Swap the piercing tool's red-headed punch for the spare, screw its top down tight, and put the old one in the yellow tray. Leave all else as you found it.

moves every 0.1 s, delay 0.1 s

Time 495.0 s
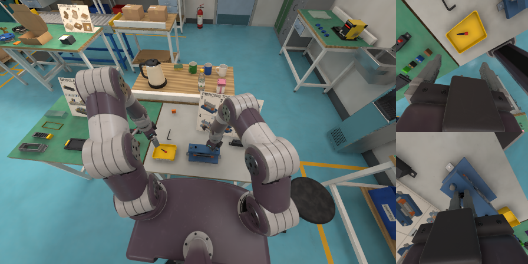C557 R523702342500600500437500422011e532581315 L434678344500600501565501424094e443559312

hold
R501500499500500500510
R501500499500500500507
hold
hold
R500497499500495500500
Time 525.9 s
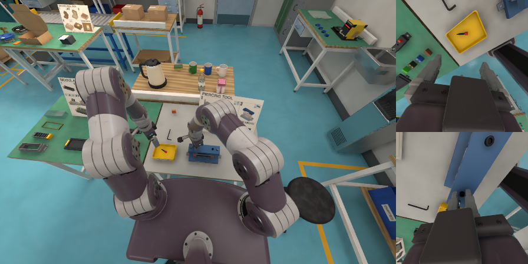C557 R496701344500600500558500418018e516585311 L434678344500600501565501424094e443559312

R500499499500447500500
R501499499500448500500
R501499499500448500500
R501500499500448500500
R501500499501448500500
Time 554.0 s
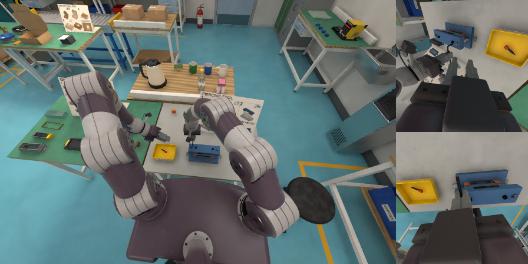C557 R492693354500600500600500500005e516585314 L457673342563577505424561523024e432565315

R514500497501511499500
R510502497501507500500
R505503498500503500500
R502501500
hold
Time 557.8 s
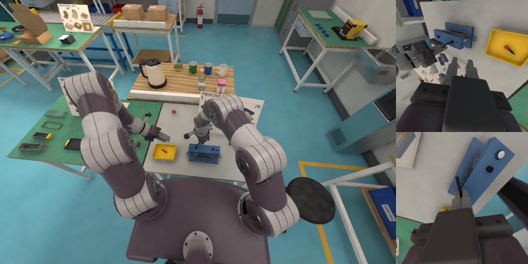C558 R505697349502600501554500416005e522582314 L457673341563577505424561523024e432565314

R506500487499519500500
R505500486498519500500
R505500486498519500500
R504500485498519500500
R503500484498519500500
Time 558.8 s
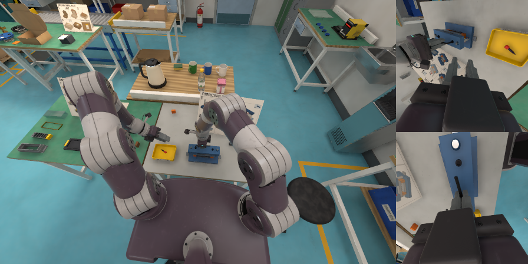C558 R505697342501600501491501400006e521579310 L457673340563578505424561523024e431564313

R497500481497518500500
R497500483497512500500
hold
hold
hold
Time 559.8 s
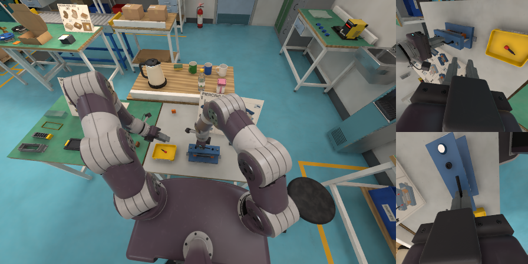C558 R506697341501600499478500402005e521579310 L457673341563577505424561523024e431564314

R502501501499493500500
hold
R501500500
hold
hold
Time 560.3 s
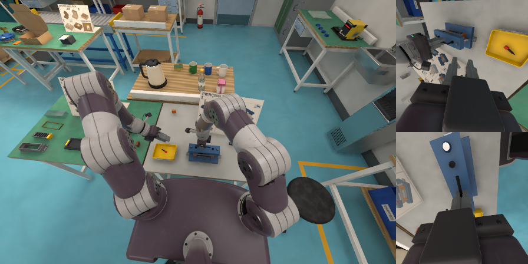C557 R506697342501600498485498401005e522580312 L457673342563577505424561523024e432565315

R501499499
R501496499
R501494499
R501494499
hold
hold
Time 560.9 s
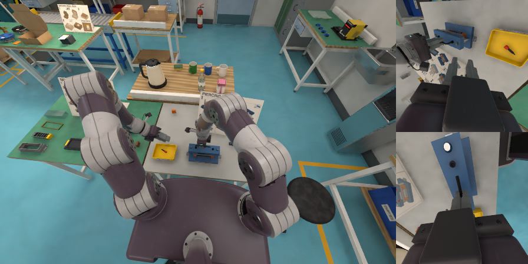C557 R506696342501600498485498401005e522578312 L457673342563577505424561523024e432565315

hold
R503493501500492500500
R506487503500483501500
R511491506500471501500
R515497508500460501500
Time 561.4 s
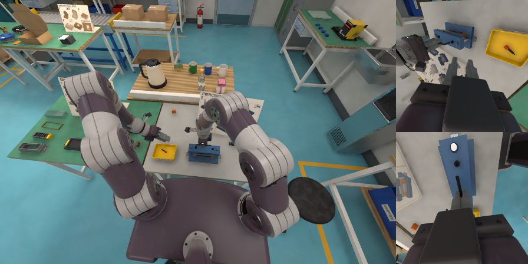C557 R507693343501600499498499400005e523576311 L457673342563577505424561523024e432565315

R516501510500455501500
R517501510501454500500
R517501510501454500500
R516500510500455500500
R515500509500457500500
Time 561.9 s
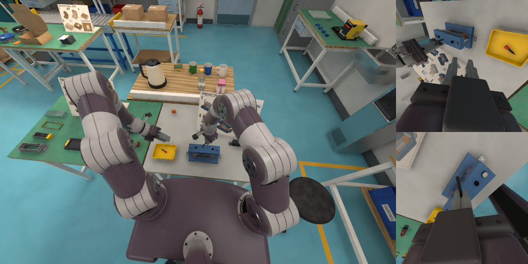C557 R515693349500600500573500431005e529577314 L457673342563577505424561523024e431565315

R513501507501462500500
R508500504501477500500
hold
R501499499500499500500
hold
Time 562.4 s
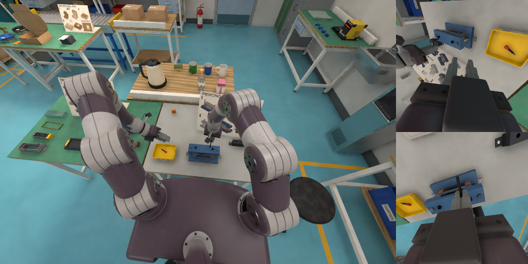C557 R520694353500600500598500478005e532578316 L457673342563577505424561523024e431565315

hold
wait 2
R506499498500502499500
R510500496500504499500
R511501495500505498500
R511501495500505498500
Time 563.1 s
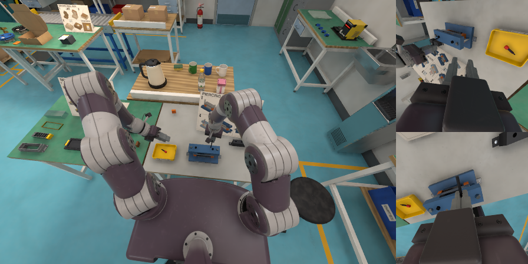C557 R522694352501600500597499476005e533578316 L457673342563577505424561523024e432565315

R508502497500503498500
R504503498500502499500
R502502499
hold
hold
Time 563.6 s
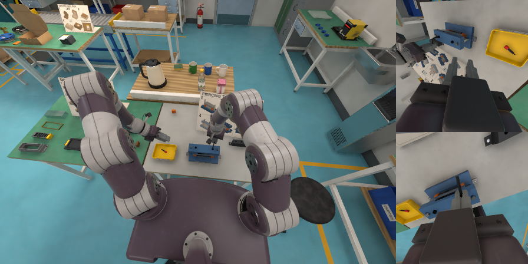C557 R526695351504600500595496470005e534579316 L457673342563577505424561523024e431565315

hold
R501500499
R501501499500499500500
R501501500
R501501500
R501502499
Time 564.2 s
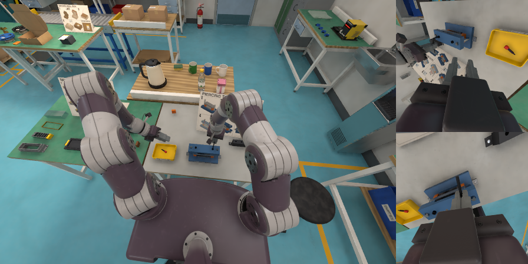C557 R526696352504600500596496471005e534579317 L457673342563577505424561523024e431565315

R501502499
hold
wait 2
R501500499
R501501499
R501501499
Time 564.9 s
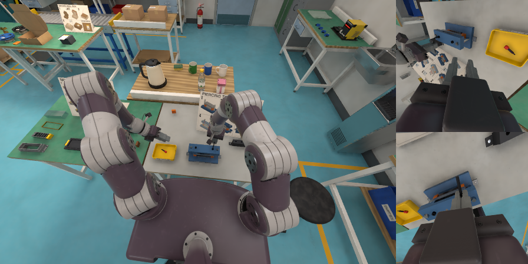C557 R526697352504600500596496471005e534580317 L457673342563577505424561523024e431565315

R501500499500501500500
R503500498500508500500
R505500497500514500500
R506500496500517500500
R506500496500517500500
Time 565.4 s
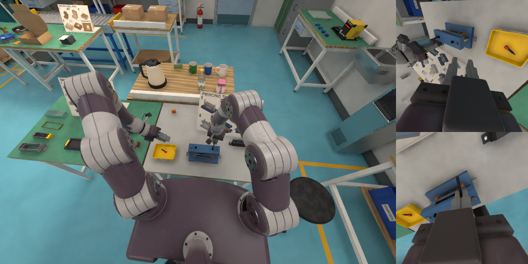C557 R527697351503600499592496460005e534580318 L457673342563577505424561523024e431565315

R506500495500517500500
R506500495500517500500
R506500494500518499500
R506500493500518499500
R506500493500518500500
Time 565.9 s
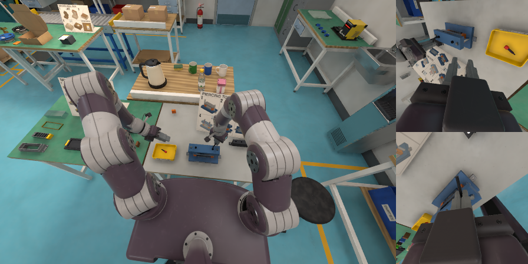C557 R530697349503600498575497433005e536579317 L457673342563577505424561523024e431565315

R505500492499518500500
R505500491499518500500
R505500490499518500500
R505499489499518500500
R504499488499519500500
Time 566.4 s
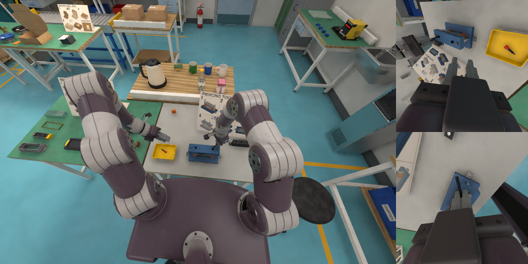C557 R532697347502600498550497413005e538578316 L457673341563577505424561523024e431565314

R504499488499519500500
R503499487498518500500
R503499486498518500500
R502499485498519500500
R501499485498519500500
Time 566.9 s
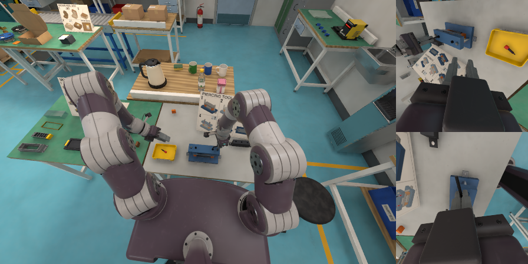C558 R533697343501600498520498402005e539577314 L457673341563577505424561523024e431565314

R500499484498519500500
R499500483498519500500
R498499483498519501500
R497499482497519501500
R496499482497519500500
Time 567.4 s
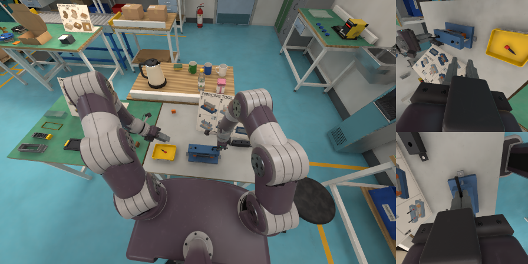C558 R532697339500600499487499401006e538576312 L457673341563578505424560523024e431564313

R495499482497519500500
R494499482497518500500
R494499484497512500500 L499499497501500500500
L498499497
hold
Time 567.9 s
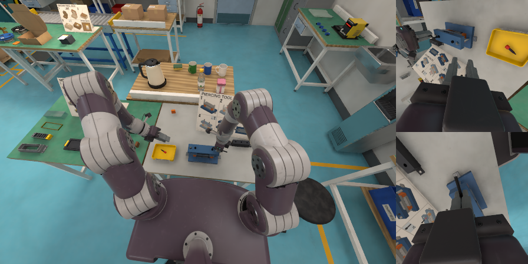C558 R531697336499600499460499408006e537575311 L456673340563578505424560523024e430564313

hold
R497500490497499501500
R498500492497496501500
R499500495498495500500
R500500497498494500500
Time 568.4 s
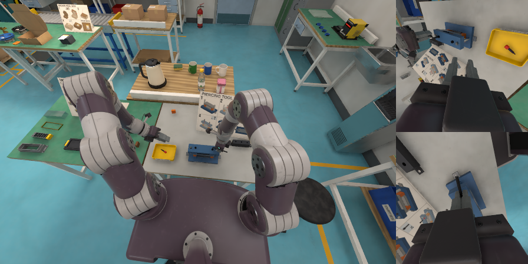C558 R531697337499600498463498407005e538575312 L456673341563578505424560524024e431564313

R501500499498493500500 L500499499
R501500501499492500500
R501500501
hold
hold
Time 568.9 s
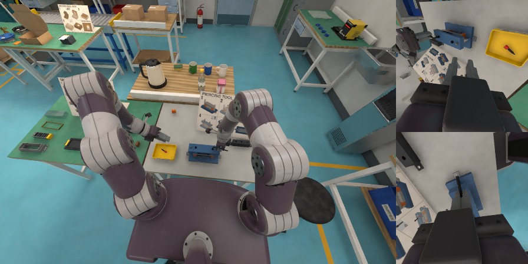C557 R532697339499600496471496404005e539576314 L457673342563578505424560524024e431565315

R501498499
R501496499
R501495499
R501494499
hold
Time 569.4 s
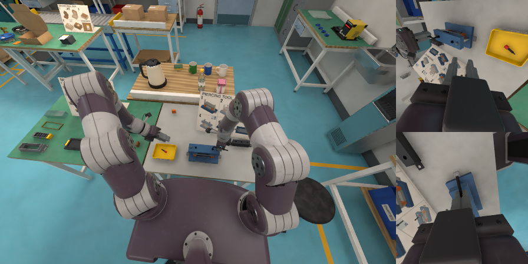C557 R533696339499600496472496404005e539575314 L457673342563578505424560524024e431565315

hold
hold
R500490500
R499481500500501501500
R493478502502509506500
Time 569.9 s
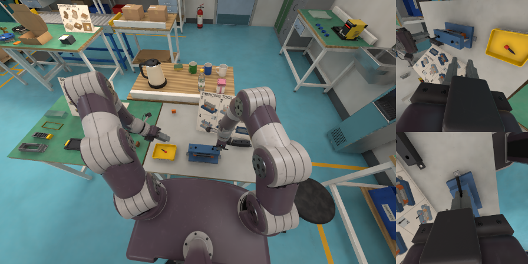C557 R532693339499600496472496404005e539573312 L457673342563578505424560524024e431565314

R485480503503518511500
R481486505503522514500
R480492506502524516500
R479494506500524517500
R479495506499523517500 L503499499
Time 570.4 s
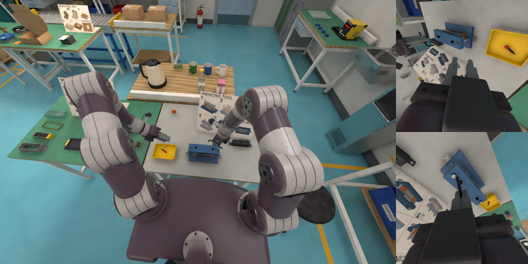C557 R523685342476597504441489420005e542568308 L457673342563578505424560524024e431565315

R479495506498523518500 L512498498500500499500
R479494505497523519500 L523496496500500498500
R479493505496523519500 L538494494501500496500
R479493506495522520500 L549493494501500494500
R480494506493520520500 L551495493500500494500
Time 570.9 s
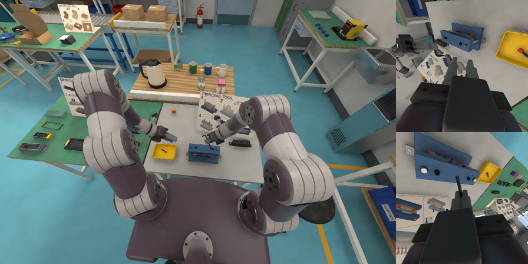C557 R510682345449585514421461453005e545572304 L470672341566575505427564524024e437564315

R480494506492519520500 L549498494500500495500
R481494505492518520500 L543503496501500497500
R483494504493515518500 L536507497501500498500
R490496502495509511500 L529509497
L522508498
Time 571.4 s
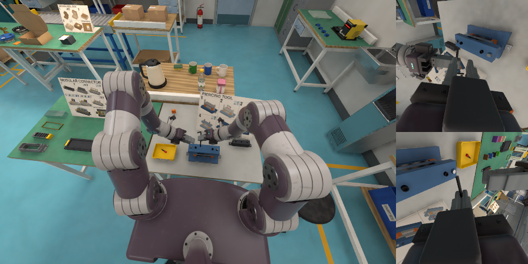C557 R500679348429567522430430485005e545578306 L493674339571570505431568525024e452566318

L512504499
L504501499
hold
hold
hold
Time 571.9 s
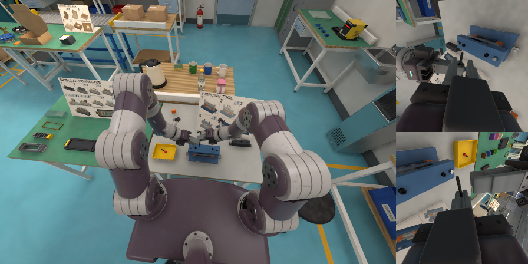C557 R500679348428566522431429487005e546578306 L498676339571570505431568525024e456568320

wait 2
L506504499
L511509498499499499500
L512511497
R500499499 L511509498499499499500
L507505498
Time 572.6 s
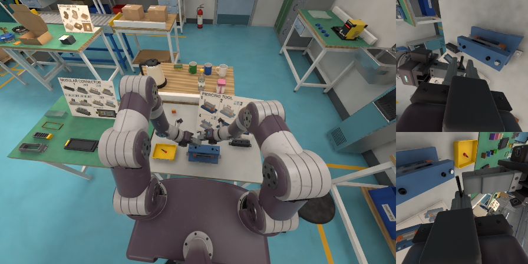C557 R500679348428566522431429487005e546578306 L502679339572569505432569524024e459571322

hold
hold
hold
L500500499500500500476
hold
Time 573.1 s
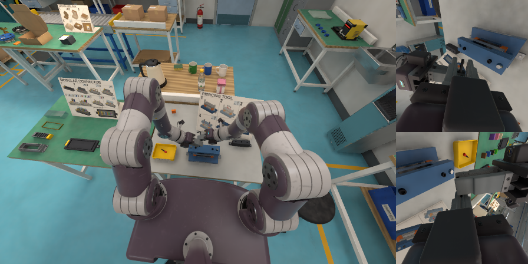C557 R500679348428566522431429487005e546578306 L503681338572569505432570522024e460573323

L500499499
hold
hold
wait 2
R500499499500500500519
hold
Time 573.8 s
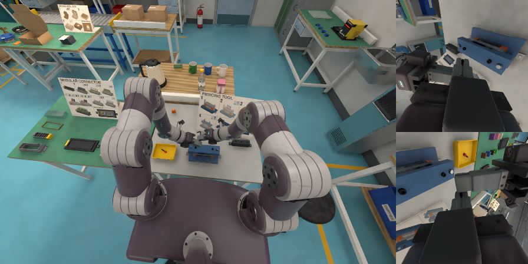C557 R500679348428566522431429487005e545578306 L503681338572569505432570522006e460573323

hold
hold
R502498498
R508493496
R515487494501499499500
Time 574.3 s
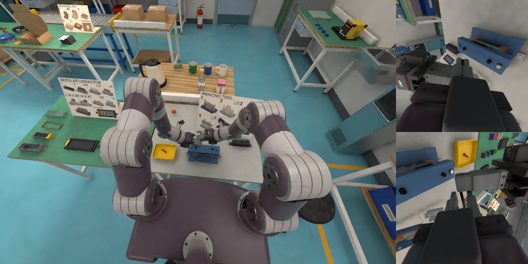C557 R500678348428566522431429487024e546578306 L503681338572569505432570522006e460573322

R527482491503496495500
R536481489506491489500 L499499500502501501500
R538488489508486483500 L493500506508507503500
R535496491509482480540 L486502514516516507500
R533500493508479479540 L479504520522523510500
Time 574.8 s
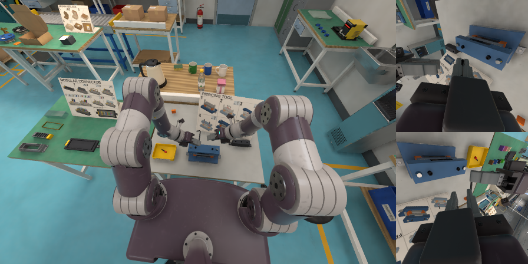C557 R517671344439576520422446468024e552567300 L501681341570571505432565534006e459573323

R533500494507478478540 L474504524525528512500
R534500493506478478532 L473504526526531512500
R534499493505477479500 L473504526525532513500
R534499492503476480500e500490499 L473504525524533513500
R534499492501475480500e500494499 L473503525522534513500
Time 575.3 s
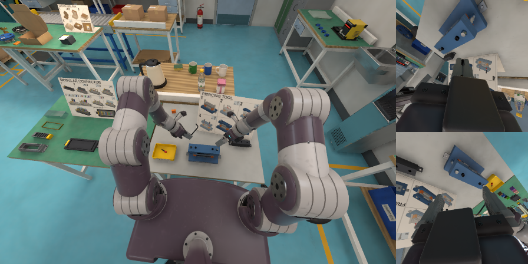C557 R536671340466593511430482431094e554559296 L487684354555583506458522588006e456572323

R534499492500475481500e499495501 L473503525521535513500
R533499493499476482500 L473504525520536513500
R530499493497478483500 L473504525518537513500
R525498495497482486500 L473504525516537513500
R514498497498489492500 L473503525514538513500
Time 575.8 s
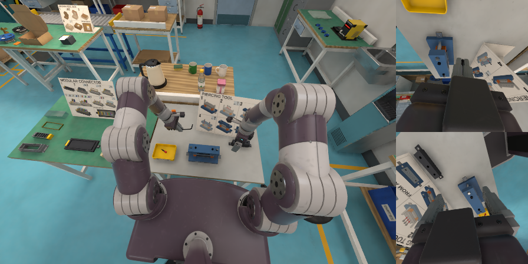C557 R554671337495600501463499407094e554557296 L471686369537593506526483595006e452575326

R505499497 L473503525513539514500
L473503525512539514500
L473503525511539513500
L473503525508539513500
L473506525507540514500
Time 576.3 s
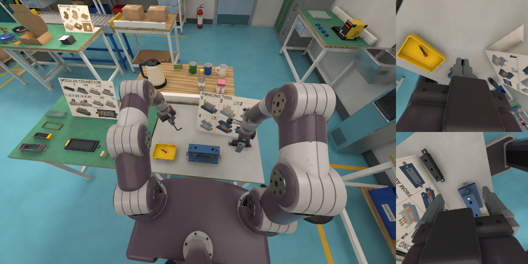C557 R556671336500600500469500405094e554556296 L456688383518598507587481546006e450581330

L474515524505539513500
L476525521503535512500
L484537514502523508500
L493546506502511504500
L498551501
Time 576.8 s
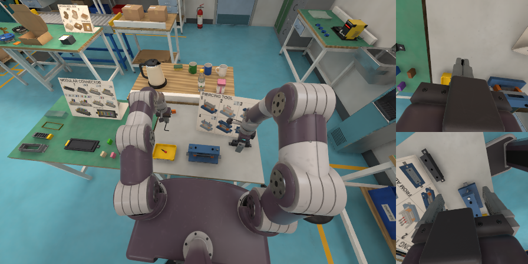C557 R556671336500600500469500405094e554556296 L444702394502600506599499489006e449598337

L501550498501501501500
R500500499 L501543498
L501535498
L501523498
L502513498
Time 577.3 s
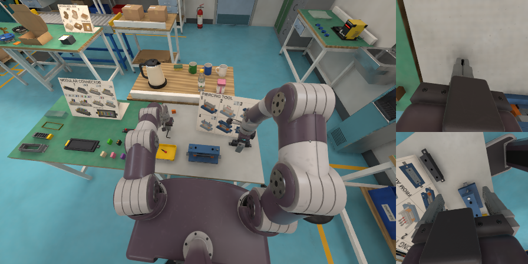C557 R556671336500600500469500405094e554557296 L444726394501600507599500486006e449622338

L502508498
L501507498
hold
L500500499500500500518
hold
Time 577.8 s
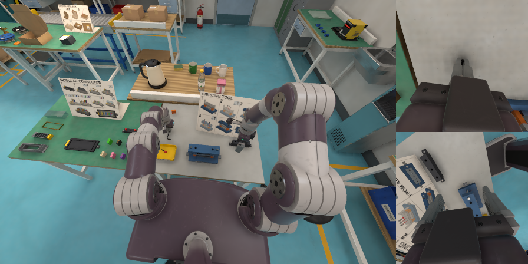C557 R556671336500600500469500405094e554557296 L444730394501600507599500487006e449627337

hold
hold
hold
hold
L501490499
L501479498
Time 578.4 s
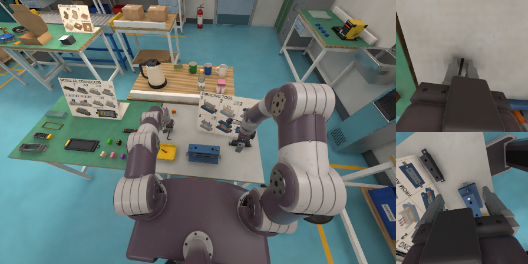C557 R556671336500600500469500405094e554557296 L444730394501600507599500486024e449627337

L501467496
L501458493
L501454487
L502455480499499500540
L502455477499499500540
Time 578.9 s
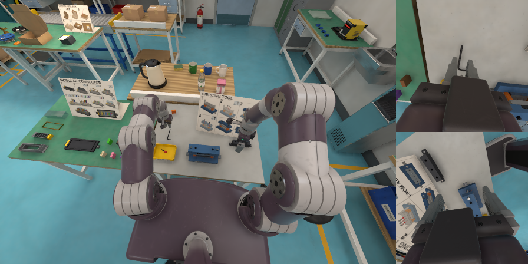C557 R556671336500600500469500405094e554557296 L444710390501600508599500487024e449606337

L502455477499500500540
L502457478499500500535
L502459479
L502467482
L501477487
